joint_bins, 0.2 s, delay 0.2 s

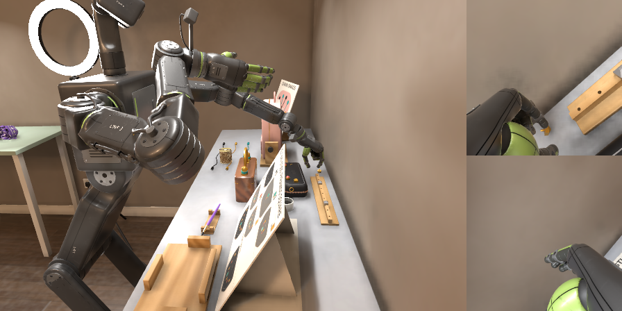R joints 86 38 -51 142 -135 88 -8, 412 -20 509, 45 89 -2, 82 -43 -38, 96, tips 15 -12 123, 21 106 124, 4 106 125, -13 107 122, -28 104 102. L joints 77 49 -105 60 72 -29 23, 633 420 43, 3 12 -99, -100 4 -3, 14, tips 15 -26 124, 15 -67 125, 6 -43 75, -10 -40 66, -22 -39 59. Torso joints 458. Base. Camera 476 -870 577, -14 93 -35, 99 13 -5

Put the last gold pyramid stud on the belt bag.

128 128 128 128 128 128 128 255 128 128 128 128 128 128 128 128 128 128 128 128 128 128 128 129 124 126 127 105 122 143 38 128 128 128 128 128 128 128 128 128 128 128 128 128 128 128 128 128 128 128
